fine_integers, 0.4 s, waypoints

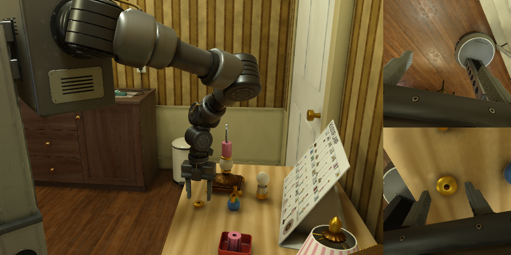R 428 -113 798, 0 -1 -100, 65 -76 0, 58. L 333 477 1273, 0 0 -100, 0 -100 0, 110. Base. Camera -174 -912 1364, 56 77 -31, 81 -59 -1
42815,-11325,79847,29394,10949,-64,5789,33255,47727,127302,31407,-6,-10,11000,0,0,0

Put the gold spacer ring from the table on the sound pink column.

42795,-11244,77313,29411,10942,-18,5789,33249,47712,127319,31409,-8,-9,11000,-1,0,2
